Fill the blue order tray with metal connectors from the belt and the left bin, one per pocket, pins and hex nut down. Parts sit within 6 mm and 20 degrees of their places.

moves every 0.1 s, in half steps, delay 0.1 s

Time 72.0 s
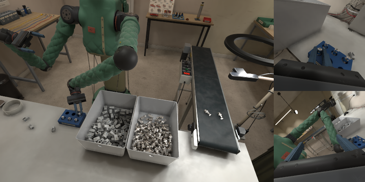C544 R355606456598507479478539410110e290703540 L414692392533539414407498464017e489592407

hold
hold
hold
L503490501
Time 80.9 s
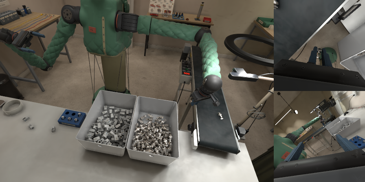C544 R356606456598507479478539410110e290703540 L592666401495598518405501468016e621603514

L405434514471502492500
L409428504474500492500
L407430498476500491500e497496483
L401438492477500493500e493494469
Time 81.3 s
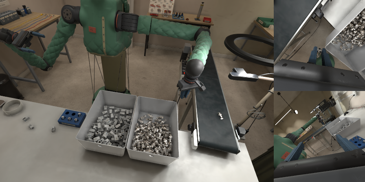C544 R356606456598507479478539410110e290703540 L573653403502600498405502469016e622605520

L397450488477500493500
L391466487480502494500
L388484489481504495500
L382494488481506495500
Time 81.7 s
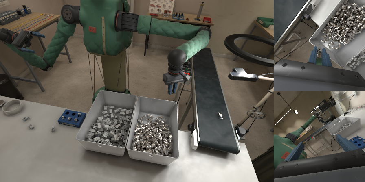C544 R356606455598507479478539410110e290703540 L552645401508598483405502470016e621602514

L381502486482508497500
L381508486485508498500
L385508488485508498500
L385508488483508499500e467466415
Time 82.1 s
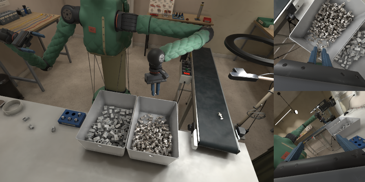C544 R356606455598507479478539410110e290703540 L528646397509595471403501474016e617596500

L385506488483508499500e457460407
L382504491483508499500e452458403
L380500492483508499500
L381498493486506499500
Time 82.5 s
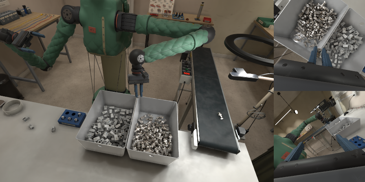C544 R356606455598507479478539410110e290703540 L504648395509591459402500479016e609588482

L381494493486506499500e428464394
L383492497484506501500e421464398
L380490496483506499500e412466395
L383492497483504499500e409474398
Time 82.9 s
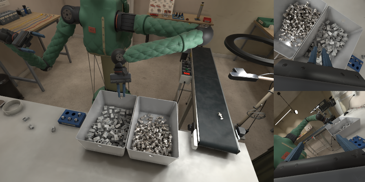C544 R356606455598507479478539410110e290703539 L480648393508586449401499483016e596581462

L380494499484504501500e398476398
L381496500483504499500e390482401
L383498501485504498500e387484407
L384506503482504497500e375490410
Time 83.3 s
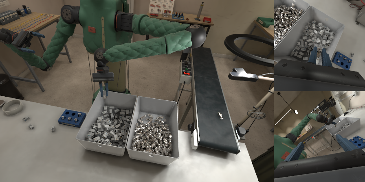C544 R356606455598507479478539410110e290703540 L456647392507579440401498486016e577576443

L387512504479502496500e368498415
L388522505476500496500e357506416
L394530507475498494500
L398540506472496493500
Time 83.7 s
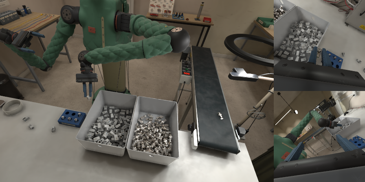C544 R356606455598507479478539410110e290703539 L433651392509570429401499487016e551574425

L404548507471496492500e345538438
L411558508471496492500e347542449
L416566509473496491500e346546459
L433570509477496493500e354526472
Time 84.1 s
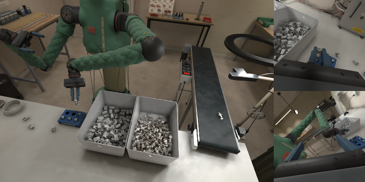C544 R355606455598507479478539410110e290703540 L413662393515554417401502484016e520580412

L450568507480496494500e372516482
L472556503488498496500e413528492
L486552504493498497500e454540493
L497536502e475534497
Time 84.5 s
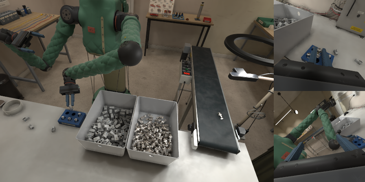C544 R355606456598507479478539410110e290703539 L403676394520543412402505481016e495585408

L499522503
L501510502
hold
hold
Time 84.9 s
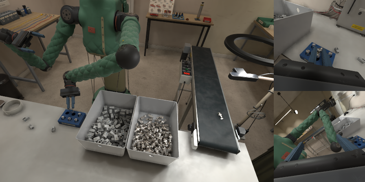C544 R355606456598507479478539410110e290703539 L402681394520542411402505480016e492590408

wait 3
L503498501
L507498500
hold
hold
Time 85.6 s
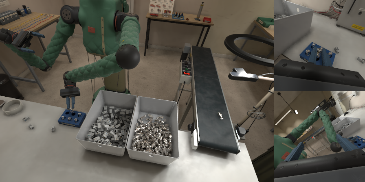C544 R355606456598507479478539410110e290703539 L403681394520542411402505480016e492590408

hold
L501508502498500501500
L501518502
L501524502498500501500
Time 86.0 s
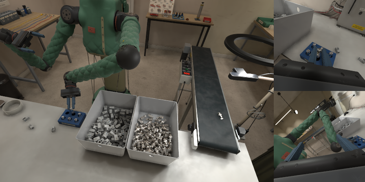C544 R355606456598507479478539410110e290703539 L403682394520542411402504480016e492590408

L501520502
L501520502
L501520502
L501520502
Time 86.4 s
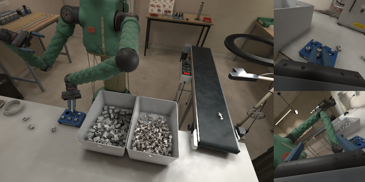C544 R355606455598507479478539410110e290703539 L403687394520541411402504480016e491594407

L501518502e490512499
L503516501
L503512501
hold
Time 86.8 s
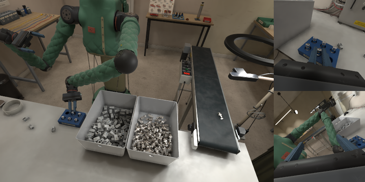C544 R355606456598507479478539410110e290703539 L403691394519541411402504480016e490597407

L501500502
L501500502501500502500
hold
L501500502501500502516
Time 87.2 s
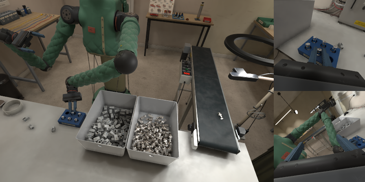C544 R355606456598507479478539410110e290703539 L403692394520541411402503480016e489597407

hold
hold
hold
L504494502
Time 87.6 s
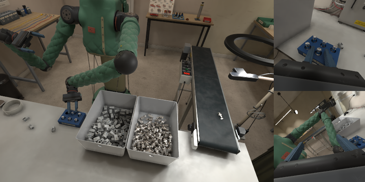C544 R355606455598507479478539410110e290703539 L403692394519541411402503480032e489598407

L504482502
L506468501
L512448500503502501500
L521430499506502501500e542448503
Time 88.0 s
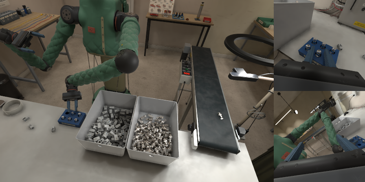C544 R355606456598507479478539410110e290703539 L403688394519542411402503480032e491596407

L537416496511502503500e568436508
L552412494515504502500e591430515
L572414491519504505500e620432523
L580424493522504505493e628440532
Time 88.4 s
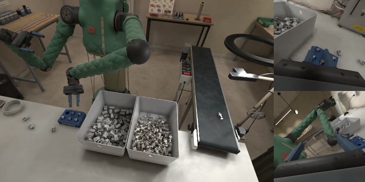C544 R355606456598507479478539410110e290703539 L411672393516549415401503483032e505583409

L593432490524504504500e638448542
L597442490525504503500e639460551
L603448488524504504500e644468559
L604462490523504503500e640482564
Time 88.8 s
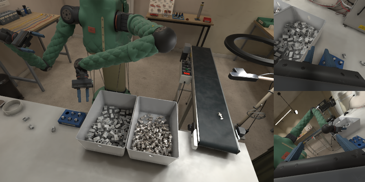C544 R355606456598507479478539410110e290703540 L430659391512564424401503487032e533571418

L609470490521502504500e630490570
L611476490520500502500e628500574
L617482492518500503500e622510580
L613488494517500501500e609518579
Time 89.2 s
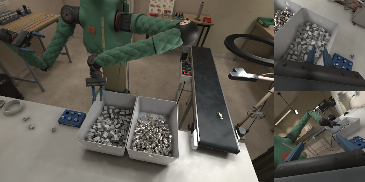C544 R356606456598507479478539410110e290703540 L452653388509574434401503489025e562568433

L616494494514498501500e601520581
L615498495513498502500e593524583
L617502496513496502500e590536586
L616502497513496502500e586556586
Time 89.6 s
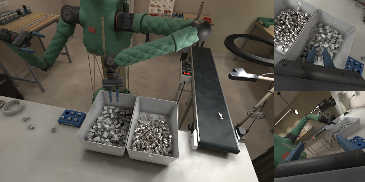C544 R356606455598507479478539410110e290703540 L476653387509581442401502488025e585572451

L617502499512496500500e578562586
L617502499511496498500e568546585
L618500498511494498500
L614500498510494501500
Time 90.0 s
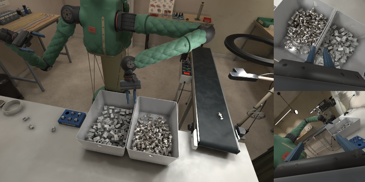C544 R356606455598507479478539410110e290703540 L500654386510585449401503486025e602583471

L614498498510494501500
L615496500510496501500
L612492499511496498500
L617492499511496498500
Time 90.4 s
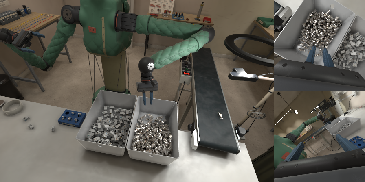C544 R356606455598507479478539410110e290703540 L524654386511589456402503483025e613591489

L613490496512498500500
L614494498512498500500
L613498501510498501500
L615504504510498501500
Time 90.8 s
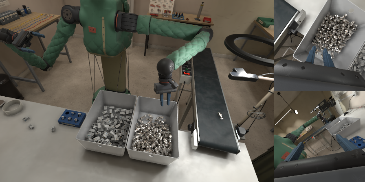C544 R356606455598507479478539410110e290703540 L548653385511593464402505482025e618598503

L610512507510498501500e507524542
L608522511510498501500e508526540
L608534516511500503500e507526538
L603540519511500503500e504520530
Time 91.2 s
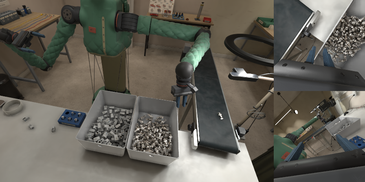C544 R356606455598507479478539410110e290704539 L571657386510595471402504481025e621604515

L600546521513500502500e504516526
L600548521514502503500e503512520
L602546517514502503500e501506509
L602540513515502502500e500498500
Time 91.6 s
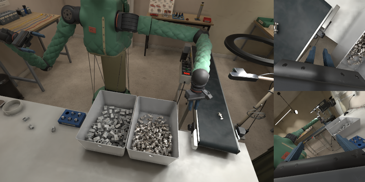C544 R356606455598507479478539410110e290704539 L592668390507598480402503483025e622609522

L606530508518502503500e497492480
L610520500523502503500
L609504490524502501500
L603494484526504500500
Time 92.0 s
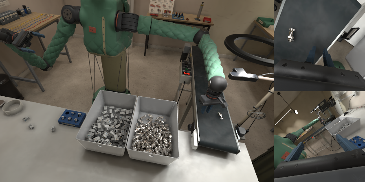C544 R356606455598507479478539410110e290703540 L614674391504600494401503485025e622608521

L592488481523502500500
L579486480521502499500
L562492483517502497500
L544500484512502497500
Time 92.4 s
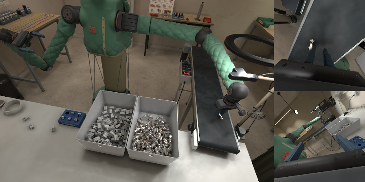C544 R356606455598507479478539410110e290704540 L633673386503599510401504487025e619601508

L528508492508500498500
L512508497
L504506502502500499500
hold
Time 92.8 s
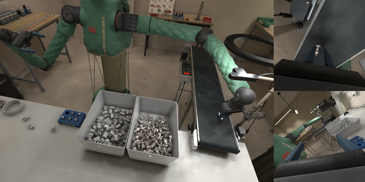C544 R356606455598507479478539410110e290703540 L638675384504599515401506487025e617598500

hold
hold
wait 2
L495494503
L493494504
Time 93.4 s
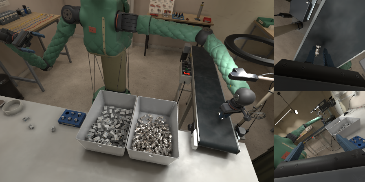C544 R356606455598507479478539410110e290703540 L638676384504599515401506488025e617598500

hold
hold
hold
L503502505499500498500
L508510509
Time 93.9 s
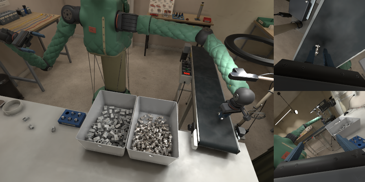C544 R356606455598507479478539410110e290703540 L637675385504599515401506488025e617598500

L509516511
L507520507
L502518503
L499514503
